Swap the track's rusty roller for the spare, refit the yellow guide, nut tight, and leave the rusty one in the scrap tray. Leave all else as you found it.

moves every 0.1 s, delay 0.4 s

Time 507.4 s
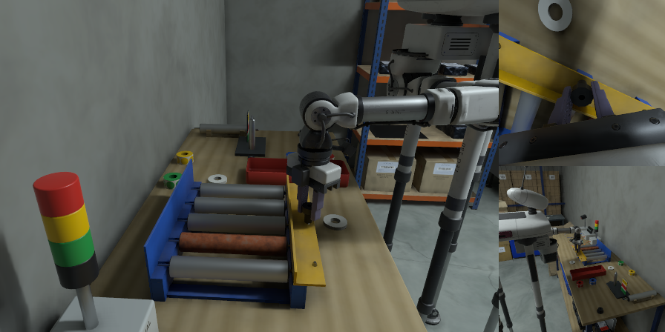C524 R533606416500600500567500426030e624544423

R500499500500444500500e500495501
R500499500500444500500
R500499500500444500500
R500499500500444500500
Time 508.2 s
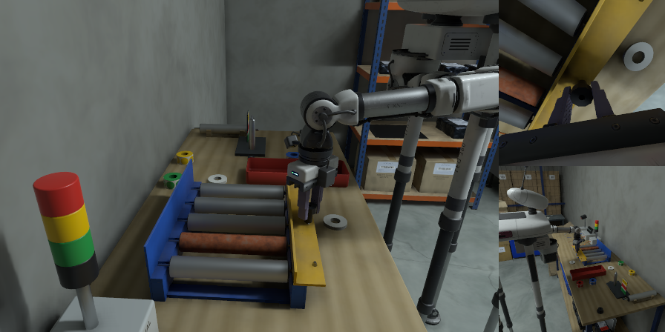C524 R533606416499600500568501573030e624537425

hold
hold
hold
hold
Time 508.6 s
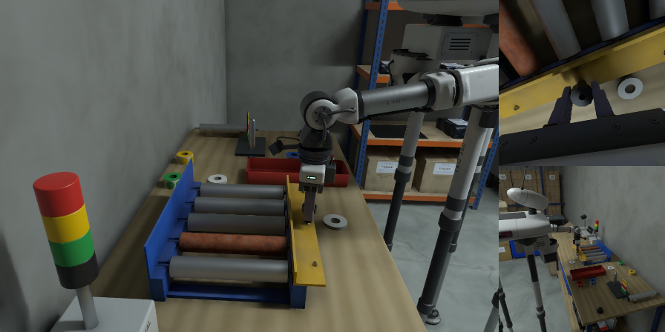C524 R533606416500600499522501598032e623534425

hold
R500501500500523500500
R500501500500546500500
R500500500500555500500
R500500500500556500500
R500500500500556500500e501514497
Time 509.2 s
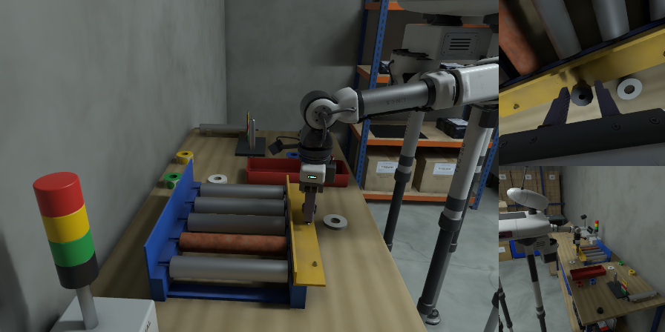C524 R533606416500600499521501598040e623534425

R500500500500556500500
R500500500500556500500
R500500500500556500500
R500500501500556501500
